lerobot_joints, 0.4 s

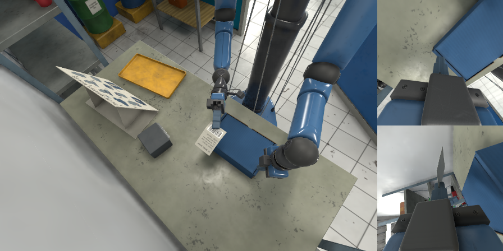R joints -27 -13 97 91 2 5, 519 1 175, 90 42 -10, -14 5 -99, 0. L joints 5 18 88 11 -101 -63, 558 219 124, 8 -18 -98, -87 -49 1, 0. Torso joints 816. Base. Camera 779 145 820, -29 -33 -90, -56 82 -13
{"right_j1.pos": -27.0, "right_j2.pos": -12.8, "right_j3.pos": 96.9, "right_j4.pos": 90.9, "right_j5.pos": 1.8, "right_j6.pos": 5.2, "right_grip.pos": 0, "left_j1.pos": 5.3, "left_j2.pos": 17.7, "left_j3.pos": 87.6, "left_j4.pos": 10.9, "left_j5.pos": -101.1, "left_j6.pos": -63.4, "left_grip.pos": 0, "t1.pos": 815.9, "forward.pos": 0.0, "left.pos": 0.0, "turn_left.pos": 0.0}

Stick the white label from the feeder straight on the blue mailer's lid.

{"right_j1.pos": -42.9, "right_j2.pos": -14.5, "right_j3.pos": 98.4, "right_j4.pos": 109.4, "right_j5.pos": 14.7, "right_j6.pos": -8.9, "right_grip.pos": 0, "left_j1.pos": 5.3, "left_j2.pos": 17.7, "left_j3.pos": 87.5, "left_j4.pos": 10.9, "left_j5.pos": -101.1, "left_j6.pos": -63.4, "left_grip.pos": 0, "t1.pos": 815.9, "forward.pos": 0.1, "left.pos": 0.0, "turn_left.pos": 0.0}
